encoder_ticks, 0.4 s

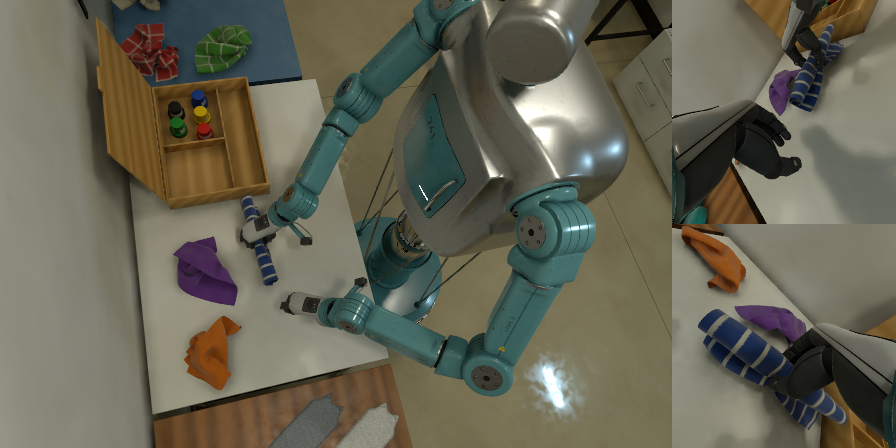R joints 34 2 -63 60 -4 -55 65, 488 -12 57, 0 0 -100, 100 1 0, 10, tips 14 31 124, 21 55 125, 5 56 126. L joints 16 40 -46 98 28 -44 15, 413 194 93, 0 0 -100, -87 49 0, 30, tips 15 -24 124, 21 -70 125, 4 -70 125. Torso joints 452. Base. Camera 531 404 1275, -20 -33 -92, -96 23 12
2438,2069,1331,2727,1999,1417,2787,10,14,31,124,21,55,125,5,56,126,2229,2504,1525,3164,2368,1552,2224,30,15,-24,124,21,-70,125,4,-70,125,452,0,0,2048

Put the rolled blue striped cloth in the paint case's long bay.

2436,2091,1339,2801,2012,1365,2770,0,16,48,119,20,45,121,5,51,123,2229,2504,1525,3164,2368,1552,2224,30,15,-25,124,21,-70,125,4,-70,125,452,0,0,2048
